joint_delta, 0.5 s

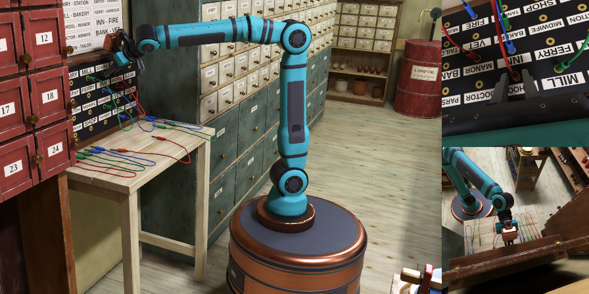R joints -33 -1 97 -38 46 52, 725 319 274, 77 -2 -64, 2 100 0, 27. Camera -355 1794 678, 35 -86 -36, -92 -39 4

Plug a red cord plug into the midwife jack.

R442471506481551535482
